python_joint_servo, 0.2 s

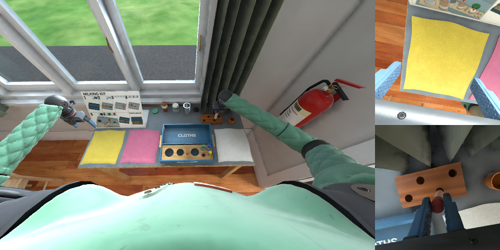R joints 33 42 -54 105 39 -82 49, 730 -228 152, 26 0 -97, 1 -100 1, 19. L joints -10 60 5 104 60 -90 10, 563 665 213, 0 0 -100, 0 -100 0, 110. Torso joints 886. Base. Head 0 57. Camera 130 3 902, 54 0 -84, 0 -100 0
right.servo_j([0.576, 0.740, -0.939, 1.831, 0.681, -1.423, 0.847])
right.gripper.move(0.019)
left.servo_j([-0.183, 1.054, 0.085, 1.812, 1.048, -1.577, 0.168])
left.gripper.move(0.110)
torso.move(0.886)
base.move(0.000, 0.000, 0.000)
head.move(-0.001, 0.999)

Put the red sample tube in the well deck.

right.servo_j([0.601, 0.757, -0.934, 1.879, 0.710, -1.468, 0.865])
right.gripper.move(0.014)
head.move(0.000, 0.999)
